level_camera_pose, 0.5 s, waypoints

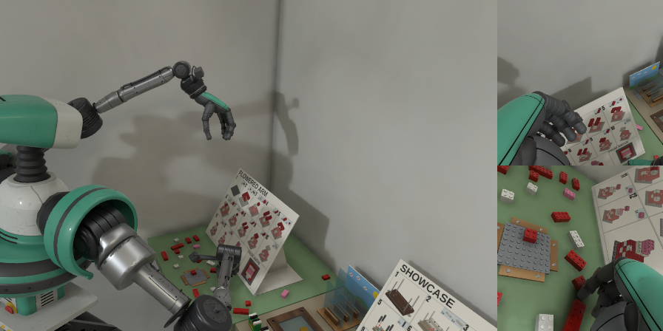R -57 863 1060, -1 100 2, -5 -2 100, 35, tips 15 12 124, 15 81 125, 7 44 74, -10 40 66, -21 39 60. L -79 379 1146, 5 94 -35, -91 -10 -40, 45, tips 15 -17 124, 21 -77 125, 4 -77 125, -13 -77 122, -28 -80 109. Base. Camera 878, 1 38 92, 100 -3 0
R486716515499600502495498600035t500500500i500500500m500500500r500500500l500500500 L480595536505594465409490460045t500500500i500500500m500500500r500500500l500500500 B500500500

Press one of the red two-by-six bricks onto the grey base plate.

R485716515499600502495498600016t500506500i500491500r500500499 L480595537505594465409490460045
